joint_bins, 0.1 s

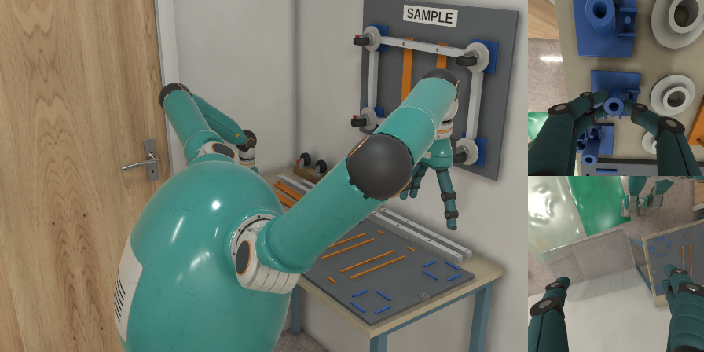R joints -4 140 51 101 139 -95 -46, 366 -243 1191, 0 0 -100, 0 100 0, 126, tips 0 -75 146, 12 74 147, -12 74 147. L joints 83 124 -107 104 -73 51 4, 252 612 842, 0 0 -100, 97 23 0, 18, tips 0 17 144, 12 -19 146, -12 -18 146. Torso joints 445. Base. Camera -267 -1138 1691, 29 88 -38, 95 -33 -3

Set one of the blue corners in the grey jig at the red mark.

128 128 128 128 128 128 128 255 128 128 128 128 128 128 128 128 128 128 129 129 128 128 129 128 6 128 126 128 128 129 128 128 128 128 128 128 128 128
